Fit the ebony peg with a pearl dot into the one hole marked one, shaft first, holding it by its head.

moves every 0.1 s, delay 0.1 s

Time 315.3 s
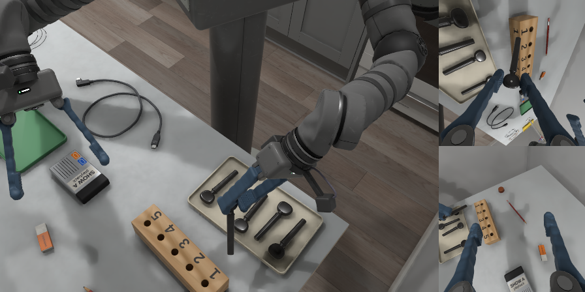C554 R437640332534566433412498453124e383641439 L504666334440579487434442453033e588640407

L488489470522472516500e479495493
L489490470522472516500e480495494
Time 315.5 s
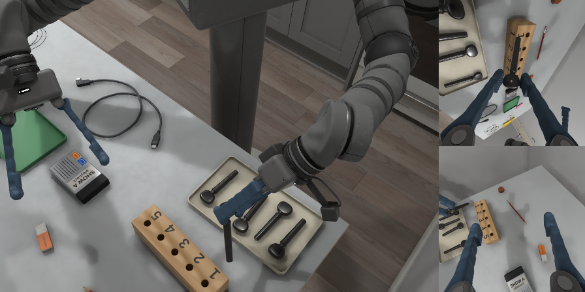C554 R437640332534566433412498453124e383641439 L502664329435575487448444436033e585639405

L488491470521472516500e482494494
L489491471521472515500
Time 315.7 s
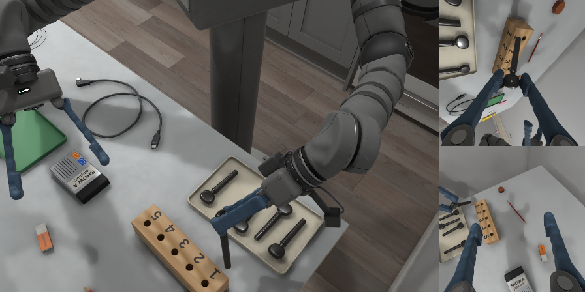C554 R437640332534566433412498453124e383641439 L500663324430571486464449422033e582638404

L489493471521472515500e485495496
L490494472522473516500e485497497
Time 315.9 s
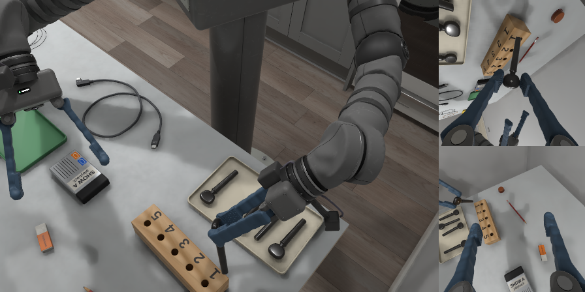C554 R437640332534566433412498453124e383641439 L498661319427566483481457412033e579637404

L490496474522473516500e486499498
L492498476521473515500e490501500
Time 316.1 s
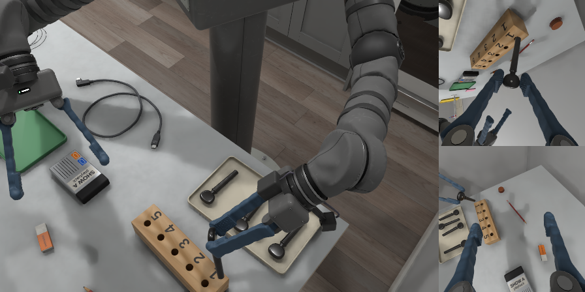C554 R437640332534566433412498453124e383641439 L496661314424562480499468405033e576636403

L493500480519475514500e492504502
L495502483517478512500
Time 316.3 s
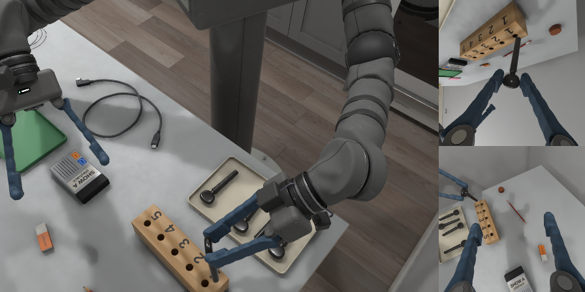C554 R437640332534566433412498453124e383641439 L495660310422558476516481403033e575636403

L496504488513482510500
L497505492510487507500
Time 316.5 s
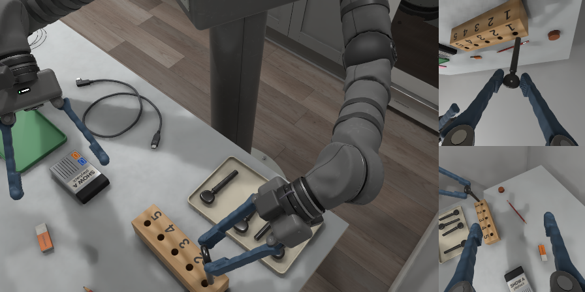C554 R437640332534566433412498453124e383641439 L494660308422555472528492404033e574638404

L498504496506492504500
Le501501500
